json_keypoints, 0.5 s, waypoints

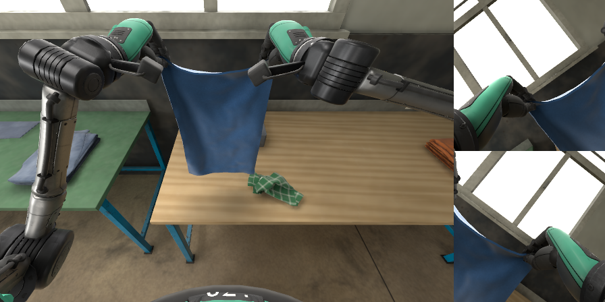R 524 -91 560, 73 15 -67, 65 14 74, 0, tips 15 42 124, 22 52 126, 2 49 125, -13 47 122, -28 49 109. L 522 148 564, 73 -15 -67, -65 13 -75, 0, tips 16 -42 125, 21 -55 127, 4 -51 127, -13 -47 122, -28 -49 109. Base. Head 0 45. Camera 84 -1 702, 71 0 -71, 0 -100 0
{"right": {"points": [436.5, -108.5, 640.5, 517.5, -92.1, 553.0, 530.6, -89.3, 567.9], "thumb": [14.6, 41.7, 124.4], "index": [21.9, 51.6, 126.1], "middle": [2.5, 49.5, 125.0], "ring": [-12.7, 46.6, 122.0], "little": [-27.5, 48.6, 109.5]}, "left": {"points": [434.5, 166.7, 644.0, 515.4, 149.5, 556.5, 528.5, 147.0, 571.4], "thumb": [16.3, -42.4, 125.1], "index": [21.2, -54.5, 126.7], "middle": [3.7, -50.9, 126.6], "ring": [-12.5, -47.5, 122.0], "little": [-28.0, -49.4, 109.3]}, "base": [0.0, 0.0, 0.000], "head": [0.001, 0.782]}

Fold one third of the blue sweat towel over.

{"right": {"points": [435.0, -107.8, 641.1, 516.2, -91.5, 553.6, 529.2, -88.7, 568.6], "thumb": [19.6, 78.8, 103.7], "index": [18.3, 27.5, 114.3], "middle": [4.8, 39.7, 119.7], "ring": [-12.7, 46.5, 122.0], "little": [-27.5, 48.5, 109.5]}, "left": {"points": [432.9, 167.3, 644.3, 513.9, 150.1, 556.9, 527.2, 147.5, 572.1], "thumb": [20.0, -82.0, 103.0], "index": [19.2, -30.9, 115.2], "middle": [5.2, -38.5, 119.7], "ring": [-12.5, -47.4, 122.0], "little": [-27.9, -50.2, 109.3]}, "base": [-88.2, 56.6, -0.001]}
